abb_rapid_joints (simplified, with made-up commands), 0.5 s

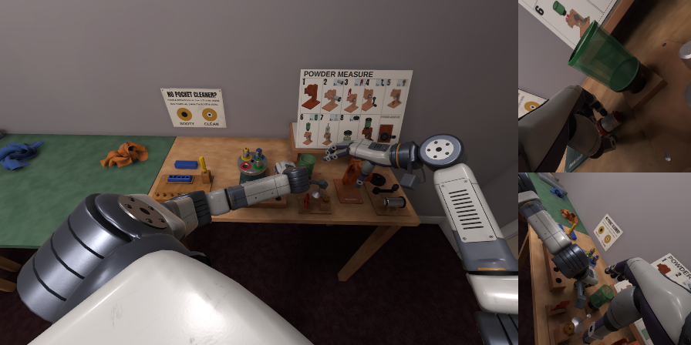R joints 58 1 -46 68 82 -69 -47, 578 149 1056, 0 34 -94, -1 94 34, 96, tips 15 -12 123, 21 106 124, 4 106 125, -13 107 122, -28 104 102. L joints 26 32 -37 88 -10 -83 65, 595 354 842, 3 31 -95, -79 -57 -21, 22, tips 16 -21 124, 15 -73 126, 6 -44 74, -10 -40 66, -22 -39 59. Torso joints 773. Base. Head 42 47. Camera 110 53 1485, 51 46 -73, 67 -74 0
T_ROB_R: MoveAbsJ [58.3,1.5,-45.8,68.2,81.8,-69.4,-46.6], v10, fine, tool0;
T_ROB_R: g_MoveTo 96.0;
T_ROB_R: Set_thumb [15.0,-12.0,123.1];
T_ROB_R: Set_index [21.1,105.7,124.2];
T_ROB_R: Set_middle [3.9,106.3,125.3];
T_ROB_R: Set_ring [-12.5,106.7,121.6];
T_ROB_R: Set_little [-28.1,104.4,102.2];
T_ROB_L: MoveAbsJ [25.7,31.6,-37.1,88.0,-10.4,-83.3,64.5], v10, fine, tool0;
T_ROB_L: g_MoveTo 22.3;
T_ROB_L: Set_thumb [15.8,-21.0,123.9];
T_ROB_L: Set_index [15.3,-72.9,125.5];
T_ROB_L: Set_middle [6.5,-43.6,73.7];
T_ROB_L: Set_ring [-10.0,-40.2,66.1];
T_ROB_L: Set_little [-21.5,-39.0,59.3];
Set_torso [773.0];
Set_base [0.0,0.0,0.0];
Set_head [41.9,46.7];

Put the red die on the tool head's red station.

T_ROB_L: MoveAbsJ [25.7,31.7,-37.2,88.1,-10.3,-83.3,64.5], v10, fine, tool0;
T_ROB_L: g_MoveTo 12.6;
T_ROB_L: Set_thumb [15.1,-29.4,124.7];
T_ROB_L: Set_index [15.3,-66.1,125.6];
T_ROB_L: Set_middle [6.4,-43.7,73.9];
T_ROB_L: Set_little [-20.7,-39.1,58.9];
Set_base [-0.1,0.1,0.0];
Set_head [41.8,46.7];
